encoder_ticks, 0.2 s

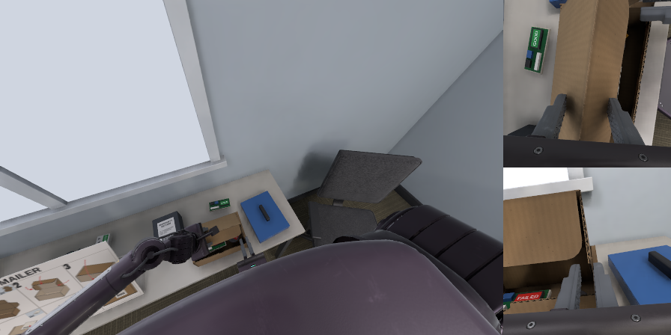R joints -22 -1 -46 55 63 39 34, 317 -74 112, 100 -3 -6, -3 -100 -4, 14. L joints 24 44 -69 111 -36 -49 19, 373 62 173, 32 -26 -91, -94 -1 -33, 48. Torso joints 932. Base. Camera 122 -27 877, 57 -24 -79, -38 -92 0
1803,2034,1529,2674,2769,2492,2438,14,2326,2549,1265,3309,1639,1493,2262,48,932,0,0,2048

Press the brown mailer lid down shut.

1794,2098,1479,2748,2752,2436,2387,0,2319,2571,1183,3319,1837,1479,2133,47,932,0,0,2048
